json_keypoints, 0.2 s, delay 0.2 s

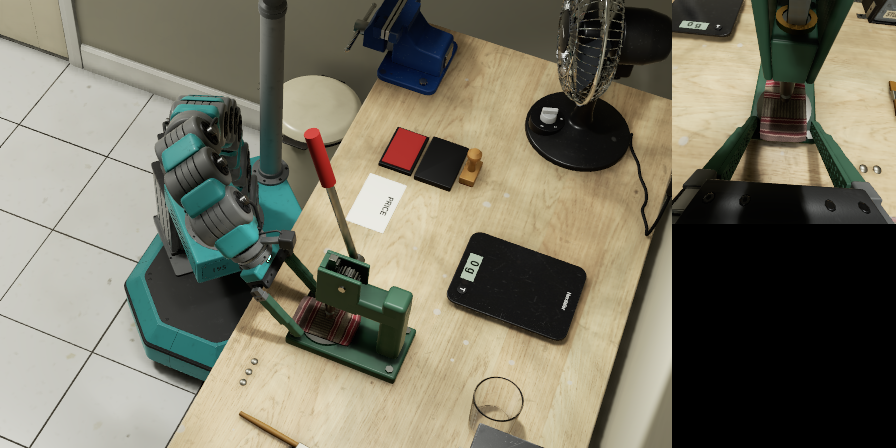R 628 -39 920, 47 47 -74, 71 -71 0, 78. Camera 1593 -474 2512, -55 27 -79, 38 92 5
{"arm": {"points": [571.2, -95.8, 1009.4, 592.8, -4.1, 920.3, 662.3, -73.7, 919.8]}}

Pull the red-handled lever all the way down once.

{"arm": {"points": [567.9, -99.3, 1011.1, 589.5, -6.7, 922.5, 660.0, -77.1, 922.0]}}
